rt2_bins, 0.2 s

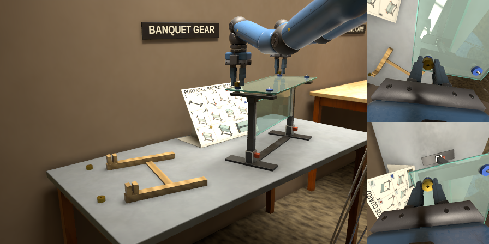R 573 -647 343, 0 0 -100, -99 10 0, 25. L 594 -172 342, 0 0 -100, -100 3 0, 27. Base. Camera 23 1075 532, 54 -80 -25, -83 -56 -2

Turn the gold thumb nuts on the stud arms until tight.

0 127 128 128 126 127 65 195 128 128 128 128 128 64 197 128 128 128
